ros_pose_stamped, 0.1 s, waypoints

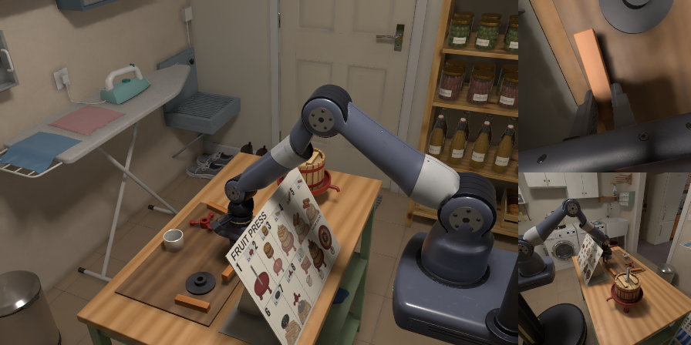R 606 56 44, 1 18 -98, 100 -8 0, 19. Base. Camera 127 928 942, 36 -77 -52, -91 -40 -3
pose: {position: {x: 0.6057, y: 0.0563, z: 0.0439}, orientation: {x: -0.733, y: -0.674, z: -0.066, w: 0.061}}
gripper: {position: 0.0187}
base: {forward: 0.0000, left: 0.0000, turn_left: 0.000}

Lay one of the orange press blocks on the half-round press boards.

pose: {position: {x: 0.6089, y: 0.0469, z: 0.0582}, orientation: {x: -0.735, y: -0.672, z: -0.067, w: 0.057}}
gripper: {position: 0.0002}
base: {forward: 0.0000, left: 0.0001, turn_left: 0.000}
